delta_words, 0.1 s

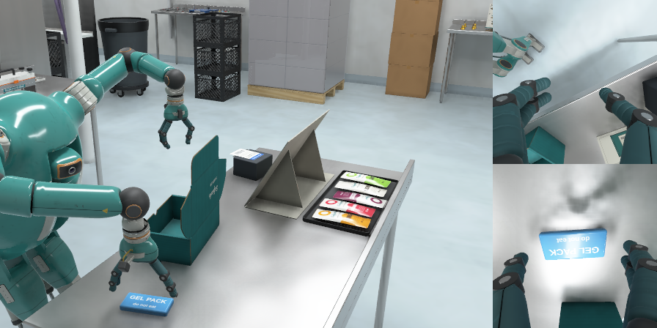R -238 734 1029, 2 100 9, -98 0 21, 126, tips 0 -75 146, 12 74 147, -12 74 147. L -247 634 1786, 0 100 -1, 85 0 52, 67, tips 0 43 146, 12 -41 147, -12 -41 147. Base. Camera 797, 0 37 93, 100 -1 0

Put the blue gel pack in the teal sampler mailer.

R right 2 down 29 away 3 tipaway 0t500500499i500500500m500500500 L right 0 open 1t500499499i500500500m500500500 B500500500
